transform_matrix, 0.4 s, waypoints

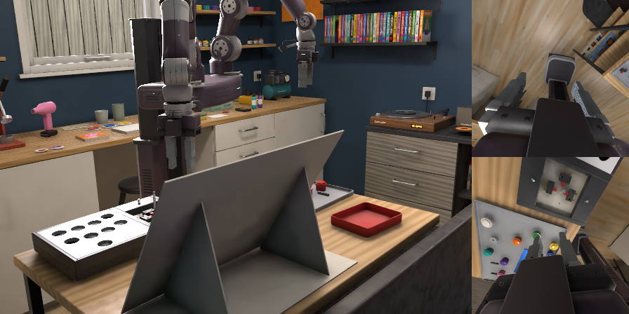R 226 -565 963, 0 -2 -100, -100 -8 0, 36. L 379 190 1087, 0 0 -100, 0 -100 0, 94. Base. Camera 736 -1547 1263, -34 91 -25, 94 34 -3
right matrix: 0.084 -0.996 0.000 0.226 -0.996 -0.084 -0.017 -0.565 0.017 0.001 -1.000 0.963; gripper: 0.036
left matrix: 1.000 0.000 -0.002 0.379 0.000 -1.000 0.003 0.190 -0.002 -0.003 -1.000 1.087; gripper: 0.094
base: 0.000 0.000 0.000

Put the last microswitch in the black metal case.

right matrix: 0.507 -0.862 0.005 0.273 -0.862 -0.507 -0.003 -0.454 0.006 -0.003 -1.000 0.945
left matrix: 1.000 0.000 -0.001 0.379 0.000 -1.000 0.002 0.190 -0.001 -0.002 -1.000 1.087
